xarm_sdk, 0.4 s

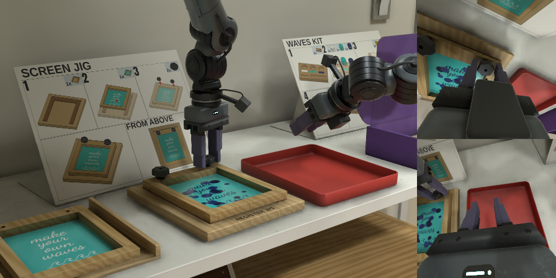R 459 -134 124, 78 13 -62, 17 -99 0, 34. L 538 64 57, 0 0 -100, 38 -92 0, 41. Base. Camera -548 622 450, 85 -44 -27, -46 -89 -1
right.set_servo_cartesian([458.8, -133.6, 123.7, 179.7, -52.0, 9.7])
right.set_gripper_position(310)
left.set_servo_cartesian([538.2, 64.5, 57.2, 179.8, 0.0, 22.4])
left.set_gripper_position(370)
base.move(0.0, 0.0, 0.0)

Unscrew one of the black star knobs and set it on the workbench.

right.set_servo_cartesian([458.4, -133.5, 123.6, 179.7, -52.0, 9.7])
left.set_servo_cartesian([537.8, 65.5, 57.0, 179.9, 0.1, 22.1])
left.set_gripper_position(9)
base.move(-0.1, -0.2, 0.0)
